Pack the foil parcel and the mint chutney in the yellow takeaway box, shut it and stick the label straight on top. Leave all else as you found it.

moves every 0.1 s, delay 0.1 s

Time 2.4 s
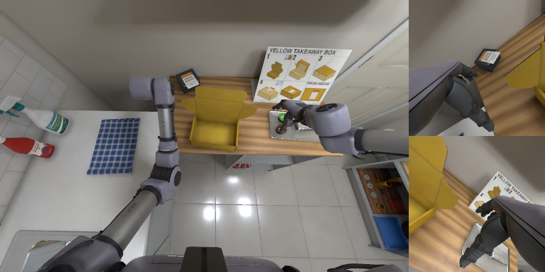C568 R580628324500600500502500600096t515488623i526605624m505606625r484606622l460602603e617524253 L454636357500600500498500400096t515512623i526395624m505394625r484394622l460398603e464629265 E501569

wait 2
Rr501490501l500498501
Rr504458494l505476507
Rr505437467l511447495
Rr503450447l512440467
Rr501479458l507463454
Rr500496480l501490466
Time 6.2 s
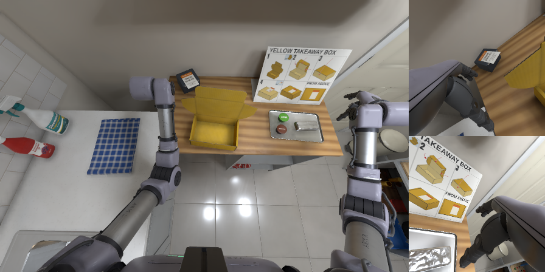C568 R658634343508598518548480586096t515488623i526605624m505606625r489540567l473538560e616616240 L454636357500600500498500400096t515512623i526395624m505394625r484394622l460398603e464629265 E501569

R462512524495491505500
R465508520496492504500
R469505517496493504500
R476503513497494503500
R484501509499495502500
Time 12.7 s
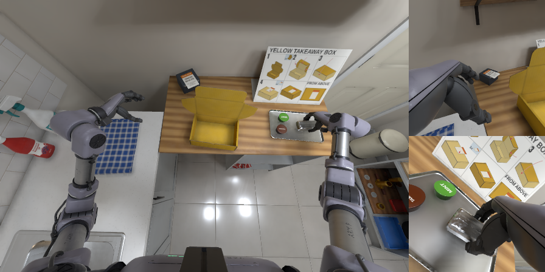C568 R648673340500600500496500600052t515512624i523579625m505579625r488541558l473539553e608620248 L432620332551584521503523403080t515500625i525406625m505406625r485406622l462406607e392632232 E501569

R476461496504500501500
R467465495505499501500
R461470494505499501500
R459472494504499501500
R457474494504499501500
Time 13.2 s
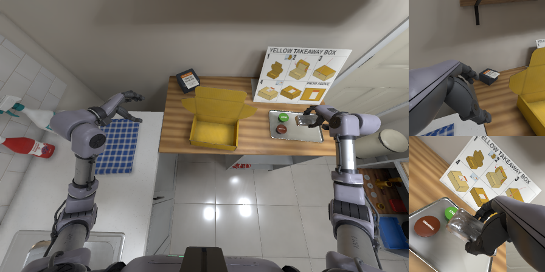C568 R632654338501600508495492600052t515512624i523579625m505579625r488542556l472539551e614622234 L432620332551584521503523403080t515500625i525406625m505406625r485406622l462406607e392632232 E501569

R456475494504500501500
R456477494504500501500
R455477494503499501500
R456477494503499501500
R456478494503499501500
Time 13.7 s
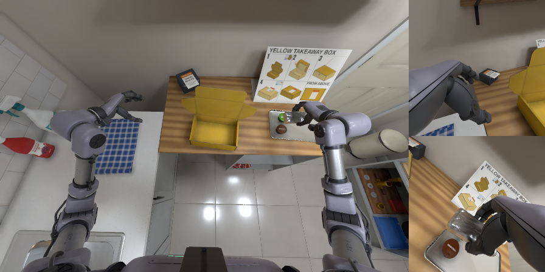C568 R608640335500599515494485599052t515512624i523579625m505579625r488542556l472539551e611627228 L432620332551584521503523403080t515500625i525406625m505406625r485406622l462406607e392632232 E501569

R455478494503499501500
R456478494504500501500
R455478494504500501500
R455478494503499500500
R455477494503499500500
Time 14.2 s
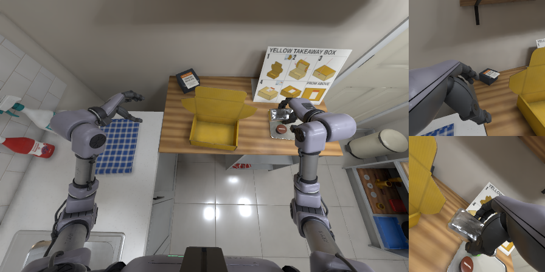C568 R584628331499597523494477597052t515512624i523579625m505579625r488542556l472539551e591638234 L432620332551584521503523403080t515500625i525406625m505406625r485406622l462406607e392632232 E501569

R455476495
R465482496501499500500
R482490498
hold
hold
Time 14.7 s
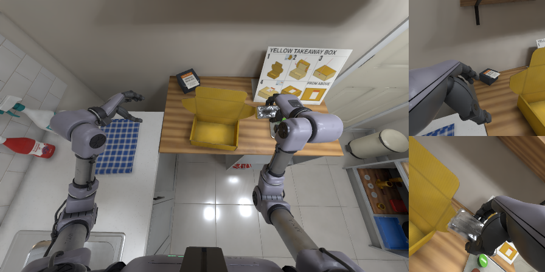C568 R567620329498597526493474596052t515512624i523579625m505579625r488542556l472539551e560643246 L432620332551584521503523403080t515500625i525406625m505406625r485406622l462406607e392632232 E501569

hold
hold
B499501501
B493504511
B481511528
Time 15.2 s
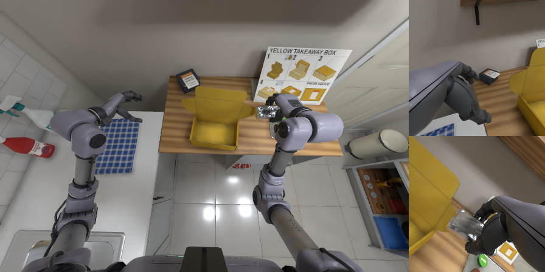C568 R567619329498597526493474596052t515512624i523579625m505579625r488542556l472539551e560643246 L432620332551583521503523403080t515500625i525406625m505406625r485406622l462406607e392632232 E501569

B469517545
B464520552
B465520551
B473515539
B486508520
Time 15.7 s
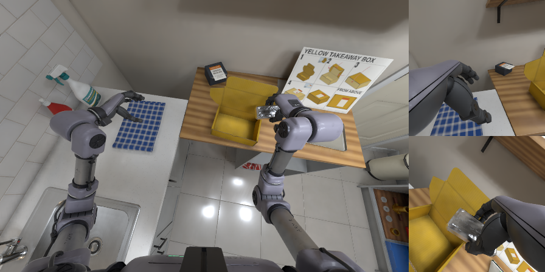C569 R565621325498597525491475596052t515512624i523579625m505579625r488542556l472539551e562643242 L430620324550584522505523403080t515500625i525406625m505406625r485406622l462406607e394632226 E501569

B497504512
B501505522
B501510539
B500514548
B500514546
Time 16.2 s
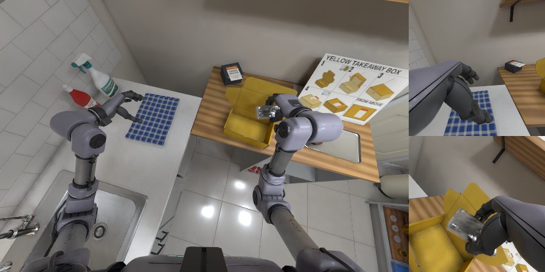C569 R564626323498597526492474596052t515512624i523579625m505579625r488542556l472539551e559649238 L429626324551584521504523403080t515500625i525406625m505406625r485406622l462406607e391638225 E501569

B500510533
B500504515
hold
hold
hold
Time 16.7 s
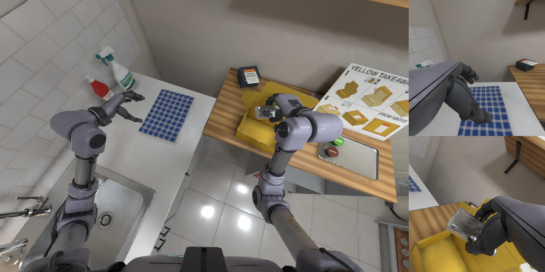C569 R574625322499597526493474596052t515512624i523579625m505579625r488542556l472539551e565648239 L439625325551583521502523403080t515500625i525406625m505406625r485406622l462406607e398637225 E501569

hold
hold
R508513499497506501500
R516527498494513501500
R519532498494515501500
